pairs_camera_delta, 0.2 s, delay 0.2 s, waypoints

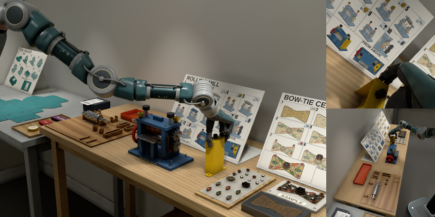R 192 115 1438, 1 96 29, 71 -21 67, 57, tips 16 10 124, 24 81 125, 6 81 125, -10 42 56, -22 42 51. Base. Camera 648, 0 -96 -29

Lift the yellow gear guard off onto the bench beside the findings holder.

position x=+0 y=-1 z=+0 rotation rx=+0.7 ry=+0.0 rz=+0.0 grip=+4 thumb thumb_x=+0 thumb_y=-2 thumb_z=+0 index index_x=+0 index_y=+3 index_z=+0 middle middle_x=+0 middle_y=+3 middle_z=+0 ring ring_x=+0 ring_y=-1 ring_z=+0 little little_x=+1 little_y=-1 little_z=+1 | base forward=+0 left=+0 turn_left=+0.0
